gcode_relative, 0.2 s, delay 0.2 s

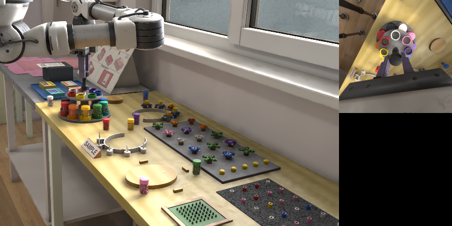R 476 274 153, 0 0 -100, 47 88 0, 30. Base. Camera 256 -1178 488, 33 89 -31, 94 -33 5

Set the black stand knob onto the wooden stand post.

G91 G1 X0.3 Y1.4 Z-5.1 A0.0 B0.0 C0.0 S18.6
